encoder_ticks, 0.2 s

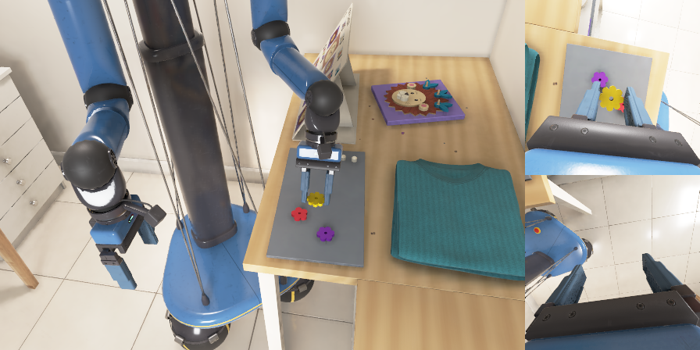R joints 16 -1 110 4 -104 115, 430 -301 177, 9 4 -99, 76 -64 5, 94. L joints -10 -11 104 14 -74 147, 429 98 112, 29 -29 -91, -68 -74 2, 40. Torso joints 790. Base. Camera 977 -297 794, -67 33 -67, 50 86 -8
2229,2035,3300,2089,861,3357,94,1929,1928,3237,2208,1206,3716,40,790,0,0,2048

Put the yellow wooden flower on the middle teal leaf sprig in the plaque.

2229,2036,3300,2089,861,3357,94,2038,1927,3270,2225,1133,3678,31,790,0,0,2048
